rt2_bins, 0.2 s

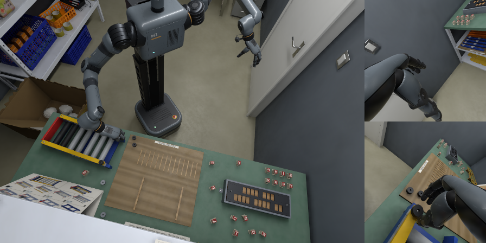R 365 -466 107, 0 0 -100, 71 71 0, 36, tips 14 19 124, 26 70 124, 6 71 125, -13 41 66. L 400 442 324, 0 0 -100, -90 -43 0, 96, tips 17 13 122, 29 -106 123, 6 -107 125, -18 -107 121. Base. Camera 856 -434 1178, -32 30 -90, 54 84 9

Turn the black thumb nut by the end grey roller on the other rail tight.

0 119 138 128 128 128 128 167 128 128 128 128 129 128 128 128 128 128 128 128 128 128 128 128 128 128 0 128 128 128 128 128 128 128 128 128 128 128 128 128 128 128
